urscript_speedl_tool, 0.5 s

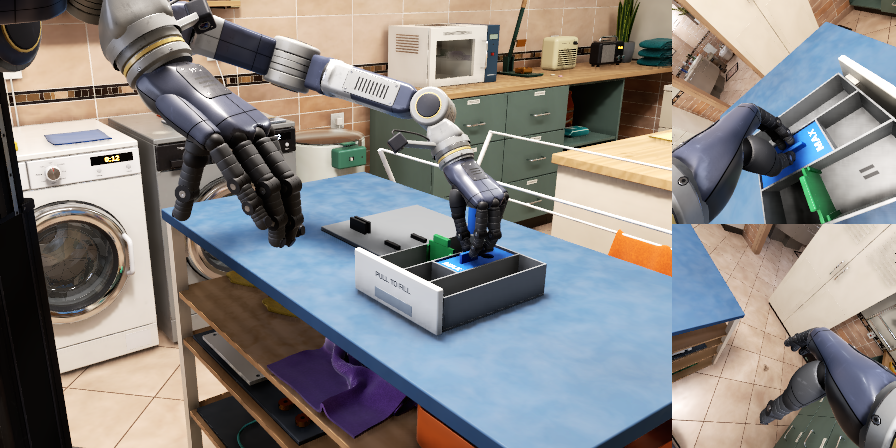R -92 188 569, 0 100 1, 90 0 -44, 96, tips 15 -12 123, 21 106 124, 4 106 125, -13 107 122, -28 104 102. L 217 387 1009, 2 100 -3, -56 4 83, 7, tips 15 -35 124, 24 -58 126, 7 -57 125, -10 -43 56, -22 -42 51. Base. Camera 463, 0 32 95, 100 1 0

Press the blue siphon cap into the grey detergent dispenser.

speedl(in_tool([-0.001, 0.000, 0.000, 0.00, 0.00, 0.00]), a=5) # right
rq_move(0) # right
set_thumb([0.000, 0.000, 0.000]) # right
set_index([0.000, 0.000, 0.000]) # right
set_middle([0.000, 0.000, 0.000]) # right
set_ring([0.000, 0.000, 0.000]) # right
set_little([0.000, 0.000, 0.000]) # right
speedl(in_tool([-0.052, 0.046, -0.131, -0.01, -0.03, -0.58]), a=5) # left
rq_move(117) # left
set_thumb([0.000, 0.040, 0.000]) # left
set_index([0.000, -0.040, -0.001]) # left
set_middle([-0.002, -0.043, 0.000]) # left
set_ring([0.001, 0.004, 0.012]) # left
set_little([0.000, 0.006, 0.015]) # left
set_base([0.000, 0.000, 0.000])
